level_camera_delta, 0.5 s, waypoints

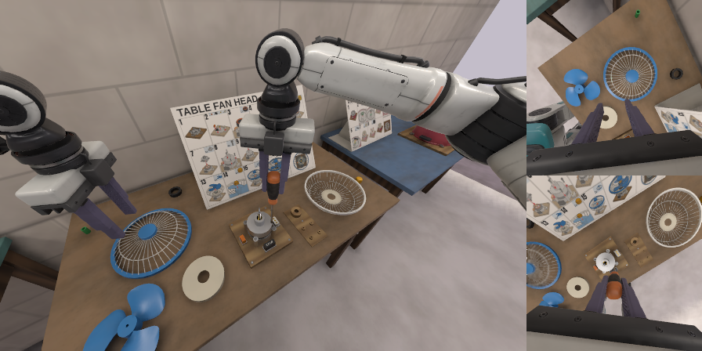R 24 305 290, 0 100 0, 98 0 -18, 29. L -311 338 216, 0 100 0, -12 0 99, 50. Base. Camera 567, 0 68 73, 100 0 0

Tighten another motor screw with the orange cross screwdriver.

R509521506500433500471 L500500500 B500500500
